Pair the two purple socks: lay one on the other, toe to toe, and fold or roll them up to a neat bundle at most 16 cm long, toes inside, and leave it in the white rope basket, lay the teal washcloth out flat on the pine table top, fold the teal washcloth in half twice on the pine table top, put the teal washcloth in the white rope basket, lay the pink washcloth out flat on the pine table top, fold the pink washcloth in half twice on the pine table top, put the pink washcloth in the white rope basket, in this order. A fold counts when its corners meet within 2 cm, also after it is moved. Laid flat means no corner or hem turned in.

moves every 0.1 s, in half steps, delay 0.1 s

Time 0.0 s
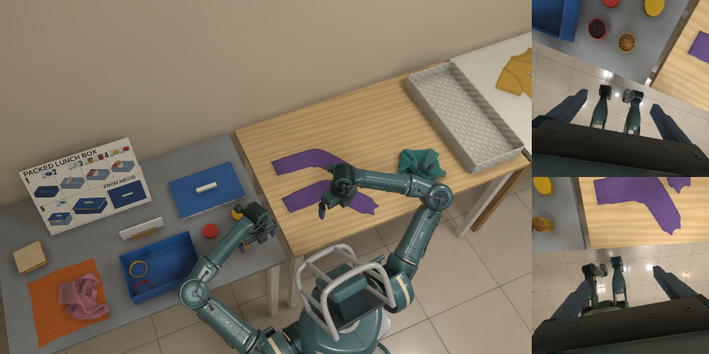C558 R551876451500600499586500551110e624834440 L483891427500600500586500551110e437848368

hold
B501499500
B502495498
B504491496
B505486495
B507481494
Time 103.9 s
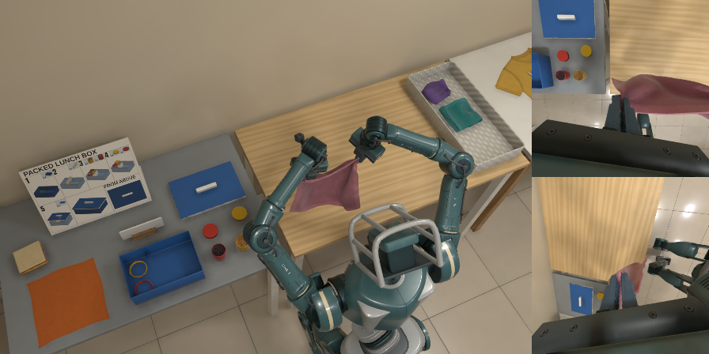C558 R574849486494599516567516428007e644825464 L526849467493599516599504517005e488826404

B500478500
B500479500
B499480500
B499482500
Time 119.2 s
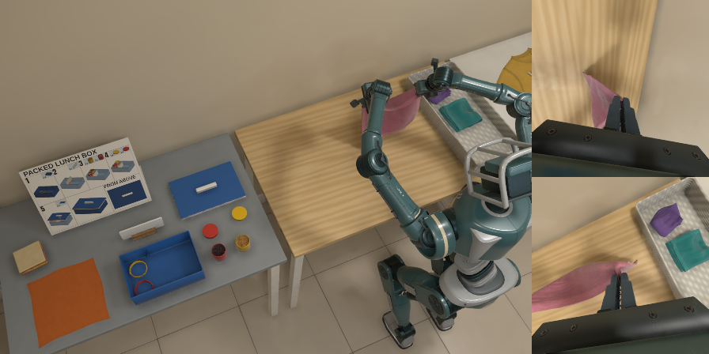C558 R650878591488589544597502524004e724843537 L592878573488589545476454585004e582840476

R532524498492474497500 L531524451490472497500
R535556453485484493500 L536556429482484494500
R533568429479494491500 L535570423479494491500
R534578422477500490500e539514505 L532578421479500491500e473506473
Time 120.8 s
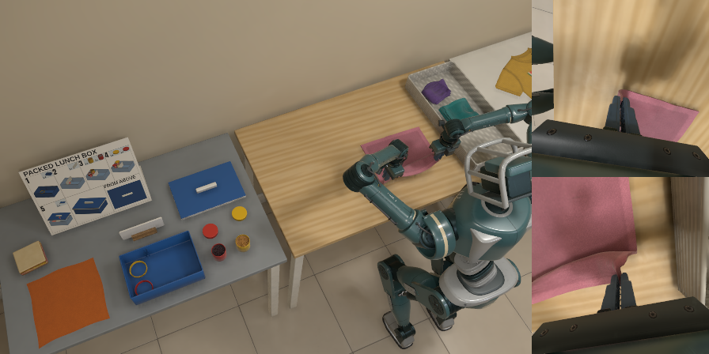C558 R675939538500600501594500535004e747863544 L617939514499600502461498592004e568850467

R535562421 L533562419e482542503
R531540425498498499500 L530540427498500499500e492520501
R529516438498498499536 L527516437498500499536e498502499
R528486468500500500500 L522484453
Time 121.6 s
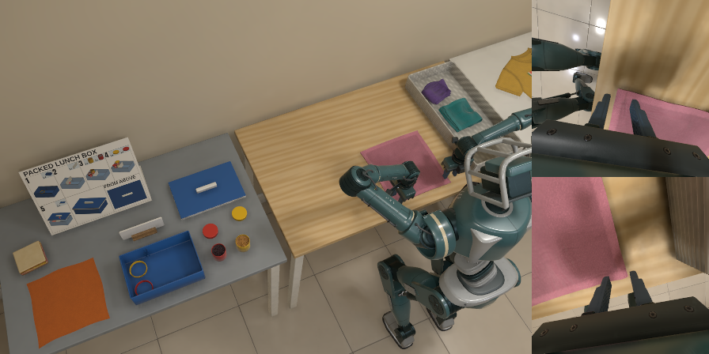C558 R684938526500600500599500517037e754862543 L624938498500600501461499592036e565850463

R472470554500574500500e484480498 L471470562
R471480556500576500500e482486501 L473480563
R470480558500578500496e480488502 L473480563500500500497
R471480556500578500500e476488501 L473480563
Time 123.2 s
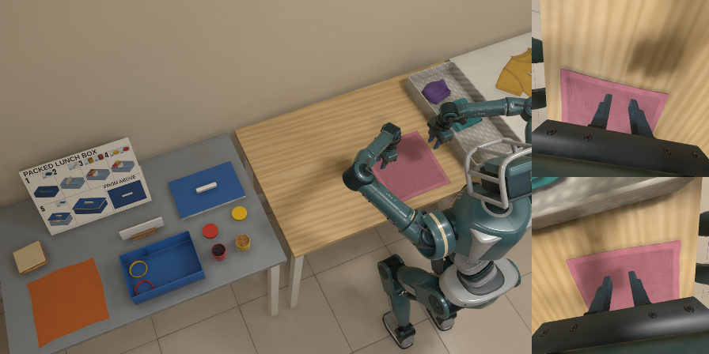C558 R670927554500600500537500407030e742856543 L610926530500600500463500593030e569852470

R516568500500498500504 L516568502500500500504e509522527
R517592501 L518592504e511530534
R514592501 L515590504500498500500
R510582500 L509582502
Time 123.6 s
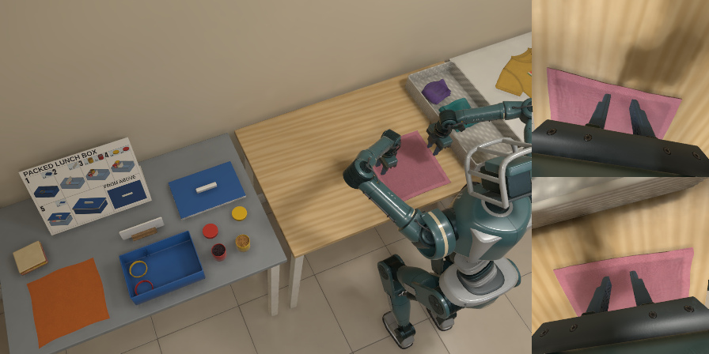C558 R673943554500600500538500408034e743863545 L614943531500600500462500593034e571858476

R504562501500500500466 L504562501502500501466
R501534498 L501534498502500501500
hold
R500512500
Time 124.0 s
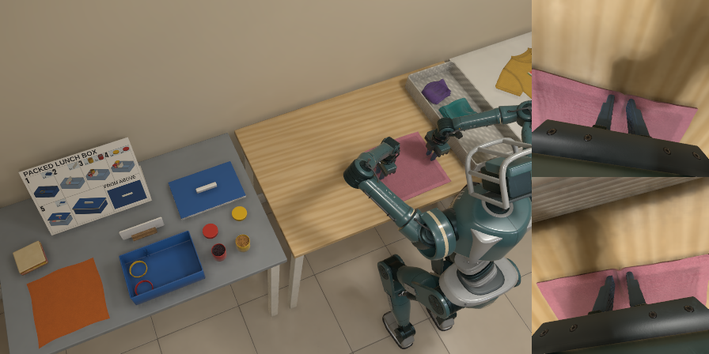C558 R673950554500600500538500408013e742867546 L614950531500600501462499592013e571861478

hold
hold
hold
hold
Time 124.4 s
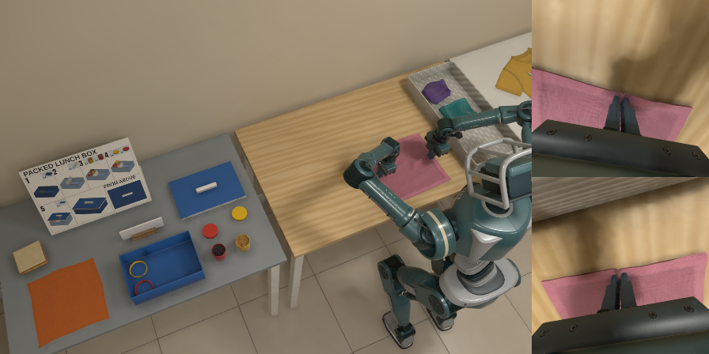C558 R673950554500600500538500408005e742867546 L614950531500600501462499592004e571861478

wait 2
R496482512504500501500 L495484506502500501500
R491450524508500503500 L491452518505500504500
R485418532509500505500e504454488 L488418531509500505500
R484402533512500504500 L487400536512500504500
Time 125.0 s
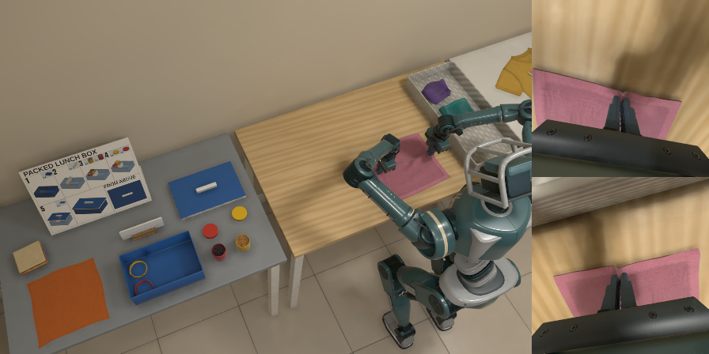C558 R672944557498600504538504408004e743865546 L613944534498600503462496592004e571859477

R480398538516500505500 L484398543515500507500e509450482
R480404545518500506500 L480406548517500508500
R475412557521500509500 L477412558521500509500
R471420566523500510500 L473420566524500509500
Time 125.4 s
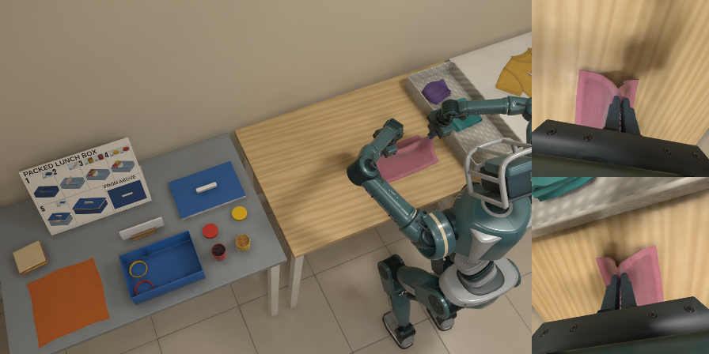C558 R667921567493598517537518409004e743853542 L609921545493598517463482591004e573849473

R467430574525500510500 L469428575527500511500
R469442575528500512500 L467442574528500512500
R479482552530500514500 L477482551530500514500
R494522518530500514500 L492522517528500512500e496492489
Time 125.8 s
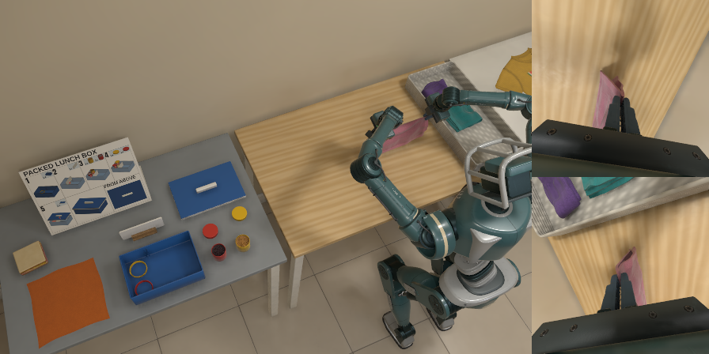C558 R662910582486592535535538414004e741851541 L603910559485592535465462585004e575846474

R515544466519500508500 L515544466519500508500
R530544427e540492491 L532544428
R539538409502500501500e537490489 L539540409502500501500
R542540406 L542540406
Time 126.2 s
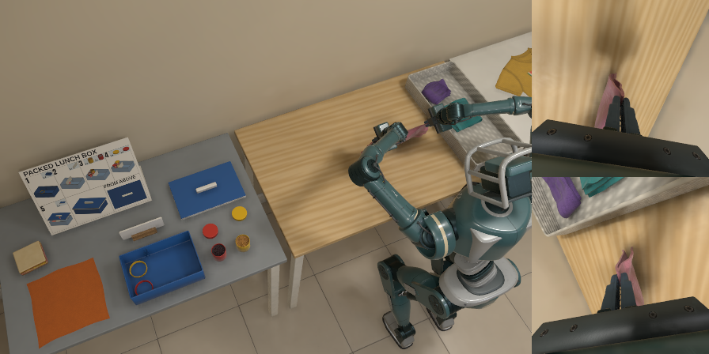C558 R666919569482588543534547418004e748850540 L608919547482588544467453582004e572844468

R540548411 L538548410
R536558416 L536558416
R534570422 L534570422e498514512
R532576428 L530576427e495534522
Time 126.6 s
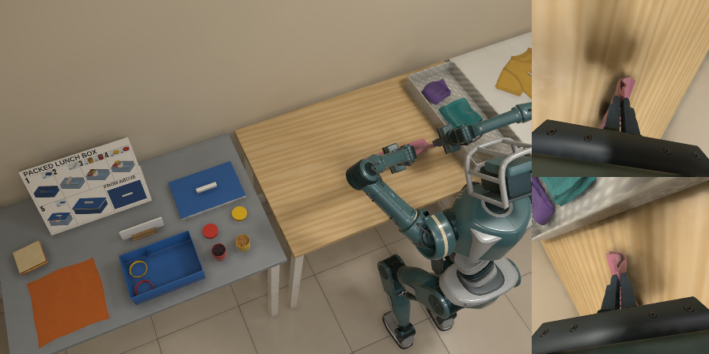C558 R674930552482588543533547418004e752853540 L615930529482588543467453582004e571845467

R529576431 L529576431e486558527
R527572434 L527570434e494558531
R524560440 L524558440
R523538452498500499525 L521538451500500500525
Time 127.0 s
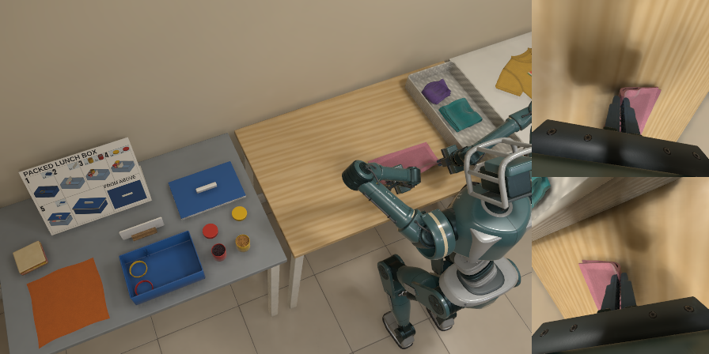C558 R679945538482588543533547418004e748860544 L621944515482588543466453582004e569855473

R520496459489498494500 L520496459490500497500
R522454472480494489522e537454479 L522454472478506493520
R537436499477478487500 L536440500473528492500
R554438525477460487500 L553446529475552493503
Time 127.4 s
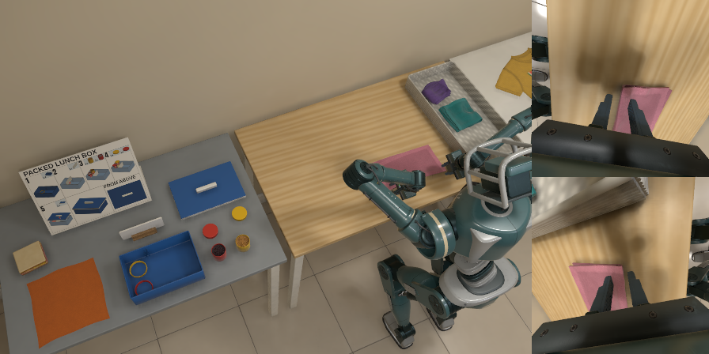C558 R685939532485593532542535416031e756855540 L626939509489594533472465589031e570851470

R564448545479448488500 L566456552478568495500
R566456552483444489500 L570464560481574498500
R566460555487440487500e587538454 L568470562482576501500
R569460558490438487500e565540463 L570470563483578502500
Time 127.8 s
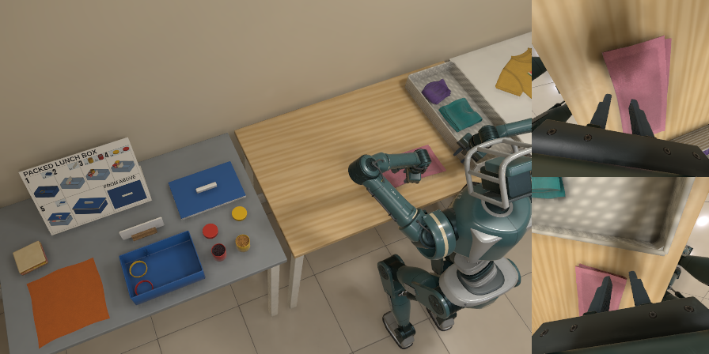C558 R697930541484597516569523431031e776856530 L638931519502597522513477597032e574849474

R571462559491438485500 L570472563485578506500
R571460559494438482500 L571472564485580509503
R570458560495436481500 L571470564487580510500
R569460558497438482500 L570470563488578511500
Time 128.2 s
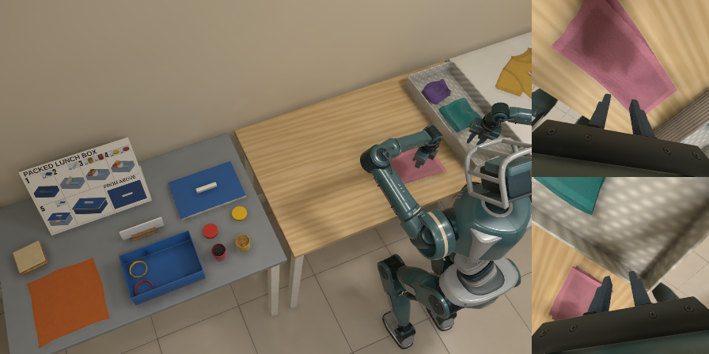C558 R714920555491600502596509472031e787863523 L655925534506600506569492572035e590853490

R560464550498446486500 L560474556491570511500e589512548
R550470543500456487500 L551480545493556509500e579508535
R530482526500472490500 L530486529498534506500
R510492510
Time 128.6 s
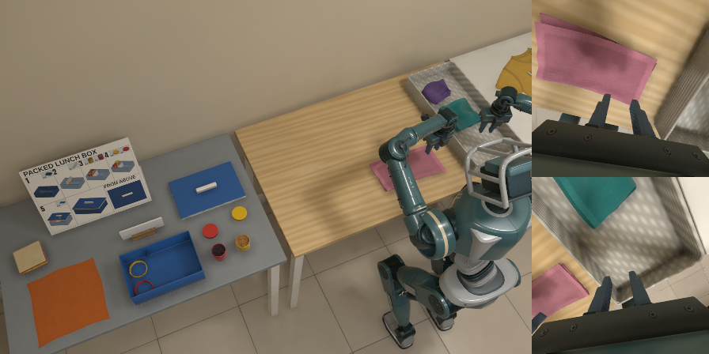C558 R724914563499600500600501503031e787862523 L666920543500600499592500539035e606856498

hold
R500500500
L497500500500500500500
L474508497
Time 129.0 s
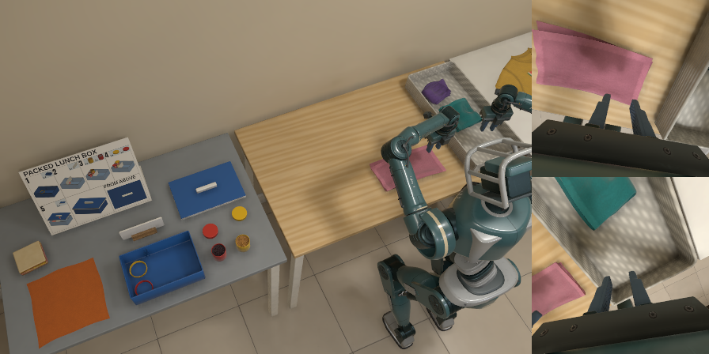C558 R724914563500600500600500504031e787862523 L666920543500600500592500538035e606856498

L442516492
L412526489
L398530488500498500500
L390532487
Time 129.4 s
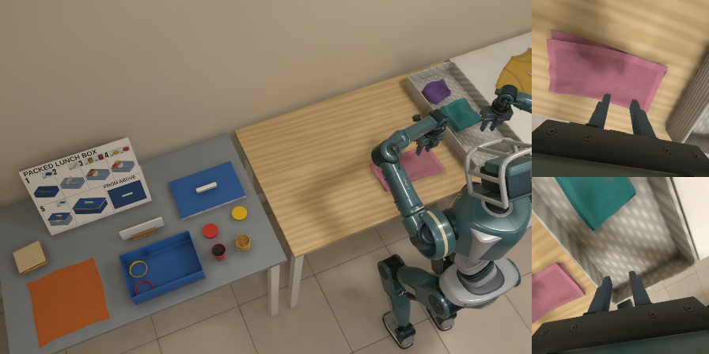C558 R724914563500600500600500504031e787862523 L650925542500600500592500539035e593858493

L392530485500498500500e425508456
L392532485
L389532486
L390532484500498500500
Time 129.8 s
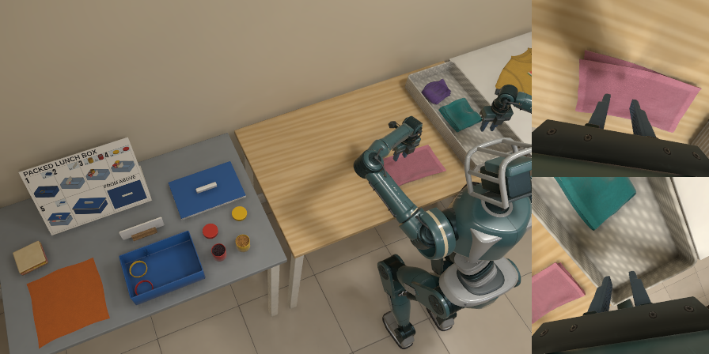C558 R724914563500600500600500504031e787862523 L630930539500600500592500540035e581859486

L392530485
L405528488499498502500
L423522490
L454512494
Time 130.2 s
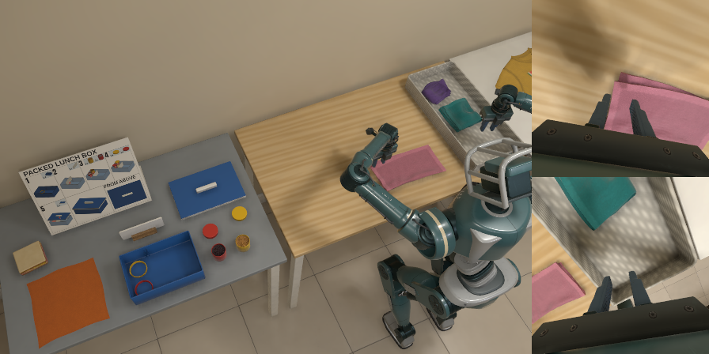C558 R724914563500600500600500504031e787862523 L609937537500600500591500541035e569864476

L480504497
hold
L502500501
hold
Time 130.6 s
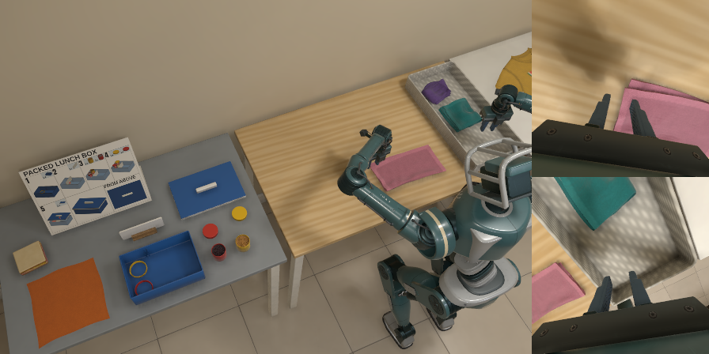C558 R724914563500600500600500504031e787862523 L605938536500600500591500541035e566866473

hold
L487528497500504500500e495508496
L475556496500506500500e492520497
L478566495
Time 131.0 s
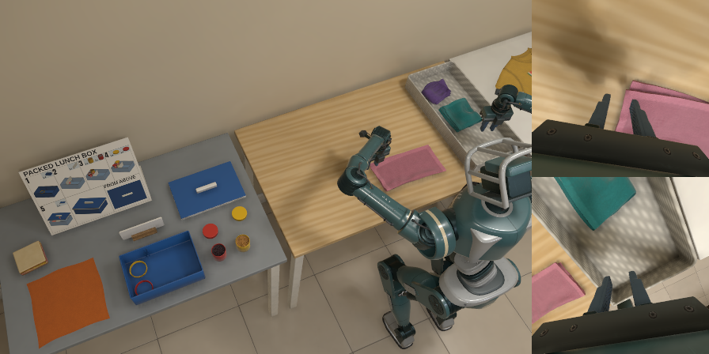C558 R724914563500600500600500504031e787862523 L602943536500600500592500539035e566867473

L490554500500502500500
L493532509
L491512518
L489510524500500500500
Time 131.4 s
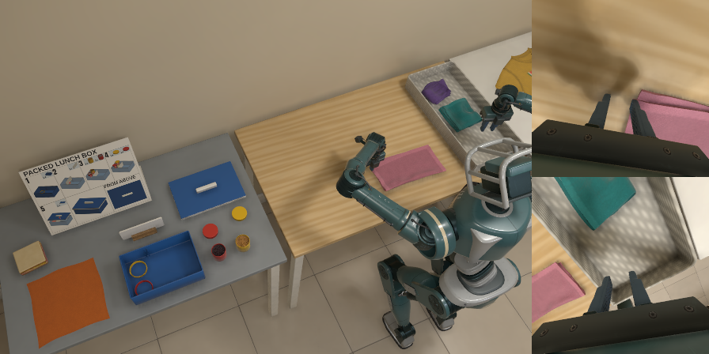C558 R724914563500600500600500504031e787862523 L601949537500600500593500538035e565871474

L490506523
L493488515
L496466505
L504440495
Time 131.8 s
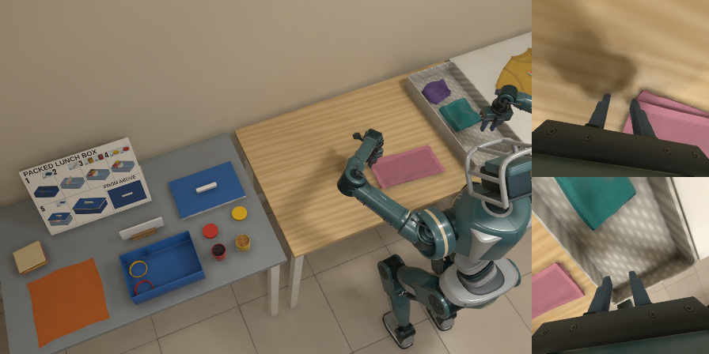C558 R724914563500600500600500504031e787862523 L599948541501600500593499537035e567871476

L508430486
L508438486
L506454489e499474489
L505474494e502478494
